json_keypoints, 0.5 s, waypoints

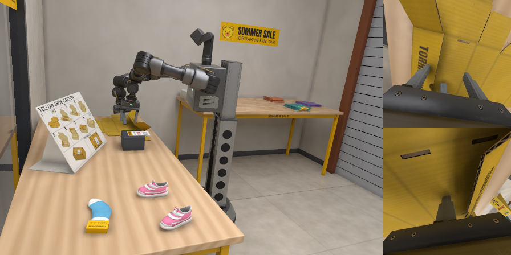R 546 -49 18, -24 43 -87, -95 -31 11, 0. L 520 19 56, 10 3 -99, 96 24 11, 80. Base. Camera 419 1877 550, -16 -95 -27, -99 14 9
{"right": {"points": [574.2, -99.9, 122.6, 555.0, -45.5, 16.9, 536.1, -51.6, 19.1]}, "left": {"points": [507.6, 16.0, 174.9, 568.2, 31.2, 60.9, 471.5, 7.1, 50.3]}, "base": [0.0, 0.0, 0.000]}

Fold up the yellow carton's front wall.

{"right": {"points": [563.0, -113.3, 180.7, 565.3, -71.5, 65.5, 517.4, -85.1, 70.4]}, "left": {"points": [445.0, 24.1, 234.5, 499.0, 37.3, 120.9, 421.9, 17.9, 110.3]}, "base": [0.2, 0.0, 0.001]}
